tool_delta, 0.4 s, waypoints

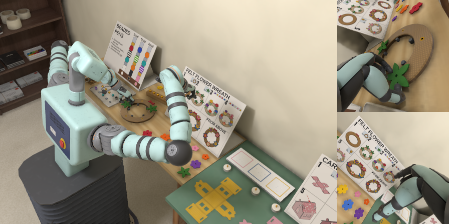R 76 892 1070, 0 100 0, 77 0 64, 61, tips 13 -11 103, 13 89 104, 5 37 63. L -240 1242 1466, 6 100 -1, -96 6 26, 18, tips 13 -17 91, 14 -58 92, 5 -36 58. Base. Camera 1253, 0 66 75, 100 0 0

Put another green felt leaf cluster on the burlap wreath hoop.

R500500500500500500499t500500500i501500500m500500500 L500500500500500500505t499504500i499496500m500500500
